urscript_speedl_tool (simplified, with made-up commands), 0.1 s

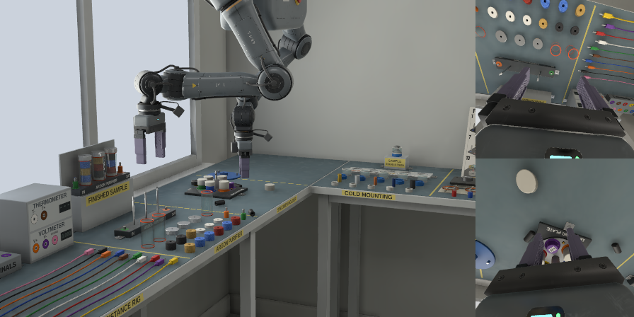R 19 588 2724, 0 100 0, 10 0 -100, 47. L -251 416 2158, 0 100 0, -42 0 -91, 94. Base. Camera 662, 0 19 98, 100 1 0

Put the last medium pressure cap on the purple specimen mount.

right: speedl(in_tool([0.184, -0.094, 0.045, 0.00, 0.01, 1.13]), a=5)
right: rq_move(128)
left: speedl(in_tool([0.000, 0.000, 0.000, 0.00, 0.00, 0.00]), a=5)
left: rq_move(0)
set_base([0.000, 0.000, 0.00])
